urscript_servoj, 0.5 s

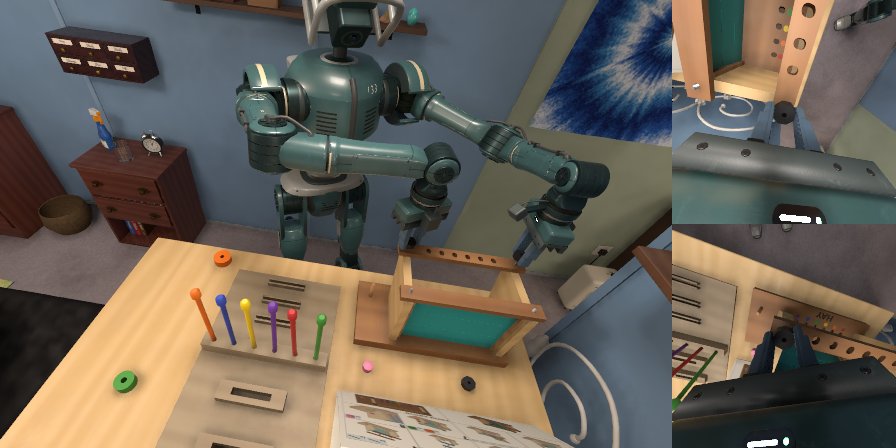R joints 100 8 -94 78 -79 90 -113, 477 21 224, -2 1 -100, -4 100 1, 27. L joints 82 27 -60 60 69 -109 89, 596 242 232, 0 0 -100, -88 47 0, 27. Torso joints 505. Base. Camera 845 -351 719, -65 32 -69, 36 93 9
servoj([1.7423, 0.1435, -1.6419, 1.3579, -1.3777, 1.5626, -1.9713]) # right
rq_move(193) # right
servoj([1.4319, 0.4734, -1.0421, 1.0398, 1.2078, -1.8986, 1.5567]) # left
rq_move(193) # left
set_torso([0.505])
set_base([0.000, 0.000, 0.0000])

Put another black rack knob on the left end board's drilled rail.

servoj([1.7417, 0.1423, -1.6420, 1.3546, -1.3777, 1.5631, -1.9734]) # right
rq_move(255) # right
servoj([1.4123, 0.4748, -1.0432, 1.0434, 1.2031, -1.8816, 1.5575]) # left
rq_move(255) # left
set_base([0.000, 0.000, 0.0001])
